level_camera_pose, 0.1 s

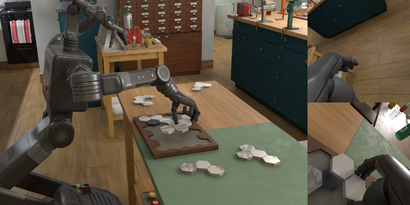R 106 569 1334, 0 100 -5, 98 1 18, 46, tips 15 17 125, 24 78 125, 6 78 125, -10 43 56, -22 41 51. L -226 427 2216, 0 100 -1, -79 0 -61, 96, tips 15 12 123, 21 -106 124, 4 -106 125, -13 -107 122, -28 -104 102. Base. Camera 640, -1 34 94, 100 3 0
R526642583500600495598501518046t500500500i500500500m500500500r500500500l500500500 L443607804500600499421500439096t500500500i500500500m500500500r500500500l500500500 B500500500

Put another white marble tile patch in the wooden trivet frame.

R522644572500600495597501524032t502532491i498483497m499484495l501500501
